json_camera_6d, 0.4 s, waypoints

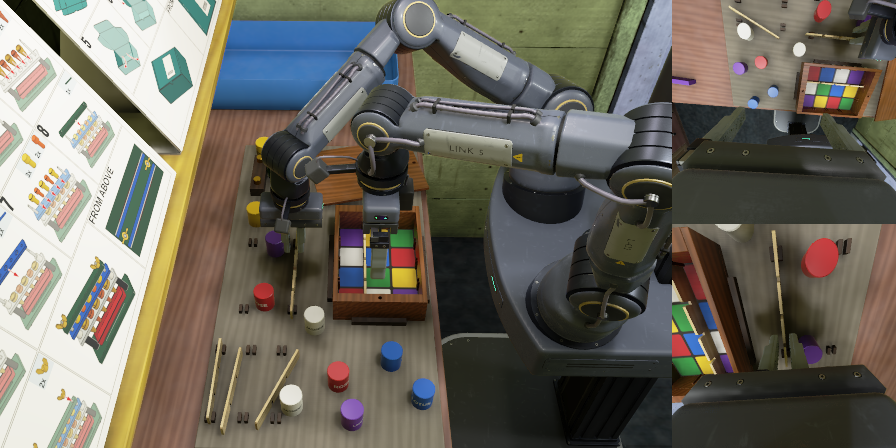R -80 40 1289, 0 68 73, -100 -1 1, 15. L 61 23 997, 0 68 73, 2 -73 68, 110. Base. Camera 1050, 0 -68 -73
{"right": {"position": [-0.080, 0.040, 1.289], "rotation": [-0.017, 0.731, -0.682, -1.000, -0.012, 0.012], "gripper": 0.015}, "left": {"position": [0.061, 0.023, 0.997], "rotation": [-1.000, -0.015, 0.018, 0.023, -0.733, 0.680], "gripper": 0.110}, "base": [0.000, 0.000, 0.000]}

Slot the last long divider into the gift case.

{"right": {"position": [-0.079, 0.064, 1.316], "rotation": [-0.016, 0.731, -0.682, -1.000, -0.011, 0.012], "gripper": 0.015}, "left": {"position": [0.061, 0.023, 0.997], "rotation": [-1.000, -0.015, 0.017, 0.023, -0.733, 0.680], "gripper": 0.110}, "base": [0.000, 0.000, 0.000]}
